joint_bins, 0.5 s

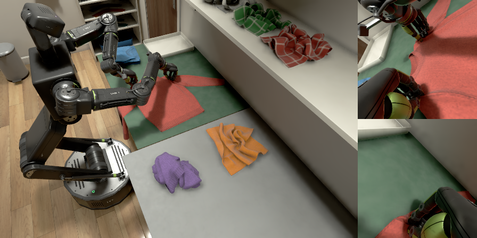R joints 73 2 -79 62 -140 66 -127, 621 63 815, 2 0 -100, 98 19 2, 0, tips 18 35 123, 23 48 125, 4 45 124, -12 47 122, -28 49 110. L joints 98 15 -108 129 61 -100 136, 361 44 855, 0 0 -100, -93 -37 0, 0, tips 16 -59 116, 24 -63 125, 4 -66 124, -12 -63 121, -28 -85 110. Torso joints 342. Base. Camera 151 -1047 1803, 28 59 -76, 90 -43 0

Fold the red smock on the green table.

127 129 132 131 126 131 127 0 128 130 128 127 126 128 128 128 128 128 128 128 128 128 128 131 127 128 129 131 129 129 0 128 127 128 128 129 127 128 128 128 128 128 128 128 128 128 154 128 128 128
